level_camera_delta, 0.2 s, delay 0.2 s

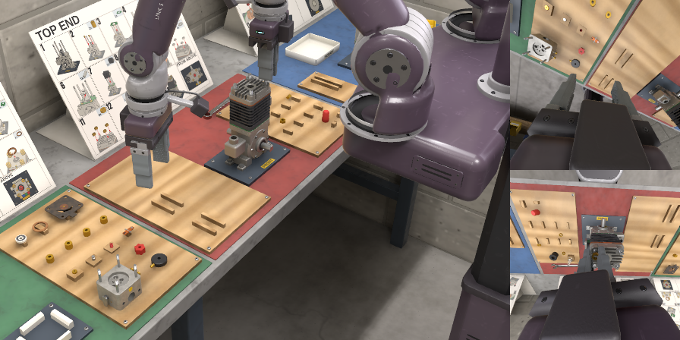R 39 694 1278, 0 100 0, -38 0 -93, 14. L -166 737 998, 0 100 0, 26 0 96, 68. Base. Camera 1771, 1 59 80, 100 -2 0

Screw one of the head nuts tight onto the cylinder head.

R500503500500500500486 L500500500 B500500500
